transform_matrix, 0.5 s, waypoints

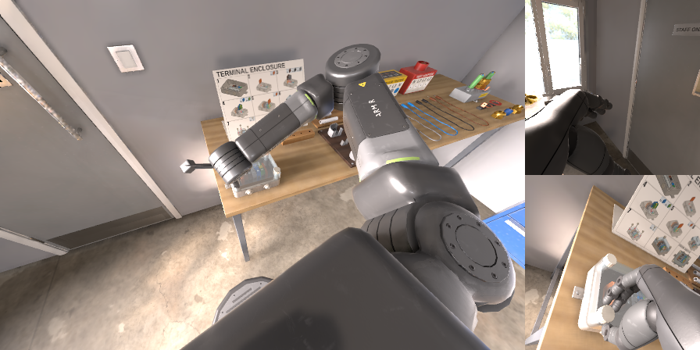R 406 -157 87, 0 0 -100, 87 -49 0, 21, tips 10 27 124, 24 63 126, 6 62 126, -10 42 56, -22 41 51. L 294 445 448, 74 -9 -66, -40 -86 -33, 96, tips 15 12 123, 21 -106 124, 4 -106 125, -13 -107 122, -28 -104 102. Base. Head -32 50. Camera 59 -40 554, 53 -34 -78, -54 -84 1
right matrix: 0.486 0.874 0.001 0.406 0.874 -0.486 0.002 -0.157 0.002 0.000 -1.000 0.087; gripper: 0.021; thumb: 0.010 0.027 0.124; index: 0.024 0.063 0.126; middle: 0.006 0.062 0.126; ring: -0.010 0.042 0.056; little: -0.022 0.041 0.051
left matrix: 0.538 -0.397 0.743 0.294 -0.508 -0.857 -0.090 0.445 0.673 -0.329 -0.663 0.448; gripper: 0.096; thumb: 0.015 0.012 0.123; index: 0.021 -0.106 0.124; middle: 0.004 -0.106 0.125; ring: -0.013 -0.107 0.122; little: -0.028 -0.104 0.102
base: 0.000 0.000 0.000
head: -0.565 0.881

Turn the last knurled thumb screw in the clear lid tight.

right matrix: 0.288 0.957 0.042 0.402 0.942 -0.291 0.170 -0.167 0.174 -0.009 -0.985 0.159; gripper: 0.061; thumb: 0.014 0.009 0.124; index: 0.023 0.085 0.126; middle: 0.006 0.084 0.125; ring: -0.010 0.040 0.061; little: -0.021 0.039 0.056
left matrix: 0.538 -0.397 0.744 0.295 -0.508 -0.857 -0.090 0.445 0.673 -0.329 -0.662 0.448
